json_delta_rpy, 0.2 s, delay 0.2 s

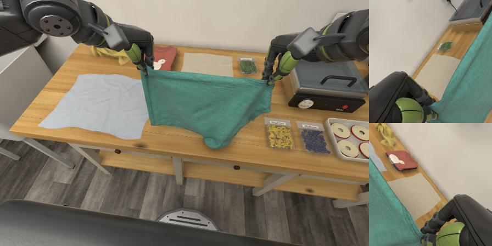R 446 -147 1143, 7 3 -100, 92 39 8, 0, tips 15 41 125, 23 53 126, 8 52 127, -12 47 121, -28 49 109. L 444 157 1132, 7 -5 -100, -87 49 -9, 0, tips 13 -46 125, 22 -51 126, 4 -51 127, -13 -47 122, -27 -49 109. Base. Head 8 56. Camera 105 10 1427, 55 8 -83, 14 -99 0

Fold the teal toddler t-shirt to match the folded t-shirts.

{"right": {"position": {"x": 14.7, "y": -0.8, "z": -16.7}, "rotation": {"roll": 0.2, "pitch": 0.5, "yaw": -1.5}}, "left": {"position": {"x": 14.6, "y": -0.9, "z": -17.2}, "rotation": {"roll": 0.3, "pitch": 0.7, "yaw": 1.7}}}
